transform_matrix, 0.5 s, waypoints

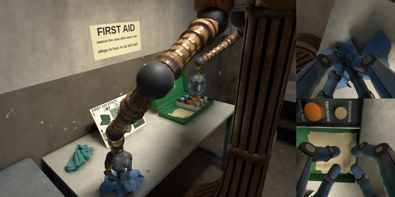R 424 -430 996, 6 5 -100, -63 77 0, 38, tips 0 -29 179, 29 0 179, 0 28 179, -28 0 179. L 361 606 911, 1 0 -100, 46 89 1, 0, tips 0 9 180, 11 2 181, 0 -10 179, -10 -1 178. Base. Camera -231 1122 1678, 56 -73 -40, -81 -59 -5
right matrix: -0.771 -0.634 0.059 0.424 -0.632 0.773 0.046 -0.430 -0.075 -0.002 -0.997 0.996; gripper: 0.038; thumb: 0.000 -0.029 0.179; index: 0.029 0.000 0.179; middle: 0.000 0.028 0.179; ring: -0.028 0.000 0.179
left matrix: -0.887 0.461 0.009 0.361 0.461 0.887 0.004 0.606 -0.006 0.008 -1.000 0.911; gripper: 0.000; thumb: 0.000 0.009 0.180; index: 0.011 0.002 0.181; middle: 0.000 -0.010 0.179; ring: -0.010 -0.001 0.178
base: 0.000 0.000 0.000

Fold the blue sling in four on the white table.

right matrix: -0.771 -0.634 0.060 0.423 -0.632 0.773 0.048 -0.430 -0.076 -0.001 -0.997 0.996; index: 0.028 0.000 0.179
left matrix: -0.880 0.473 0.044 0.374 0.470 0.880 -0.065 0.595 -0.069 -0.037 -0.997 0.965; thumb: 0.000 -0.016 0.163; index: -0.027 0.000 0.153; middle: 0.000 0.023 0.154; ring: 0.022 0.000 0.155
